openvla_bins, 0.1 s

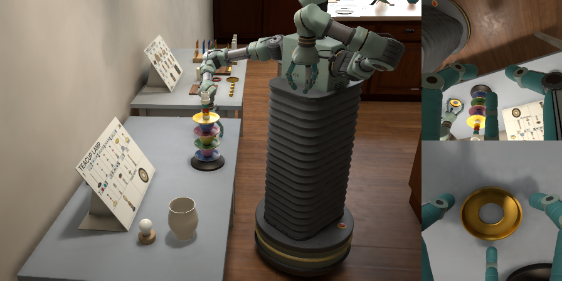R -10 -27 2067, 3 88 47, 49 39 -78, 103, tips 0 -60 147, 52 30 147, -52 30 147. L 326 -188 1424, 3 88 47, 6 47 -88, 41, tips 0 28 146, 25 -15 146, -25 -15 146. Base. Camera 1704, -3 -88 -47

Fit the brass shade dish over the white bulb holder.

128 129 129 128 128 128 177 128 132 128 125 126 128 131 126 128 128 128 128 128 128 128 74 128 128 128 128 128 128 128 128 128 128 128 128
